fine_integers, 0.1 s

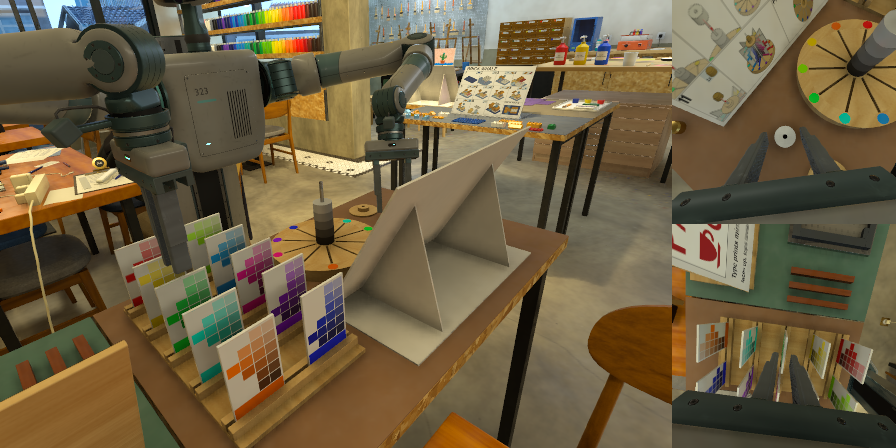R 592 -379 168, -1 0 -100, -100 1 1, 21. L 556 177 48, 26 -26 -93, -72 -70 0, 58. Base. Camera 1090 -546 431, -65 63 -43, 71 70 -6
59153,-37866,16834,22035,-22319,-40,2090,55624,17750,4796,27180,-11479,5233,5817,0,0,0

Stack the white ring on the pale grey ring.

59156,-37854,16836,22036,-22322,-47,2090,55512,17799,3415,27182,-11477,5224,5817,1,-8,1
